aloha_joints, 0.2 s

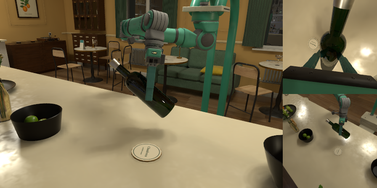R joints 50 96 -82 105 86 -84 -68, 697 8 126, 29 7 -95, -79 -54 -28, 74. Camera 1322 373 390, -80 -50 -33, -54 84 1
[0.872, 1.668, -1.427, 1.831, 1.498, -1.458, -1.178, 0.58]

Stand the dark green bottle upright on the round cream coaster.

[0.819, 1.705, -1.464, 1.831, 1.395, -1.443, -1.224, 0.50]
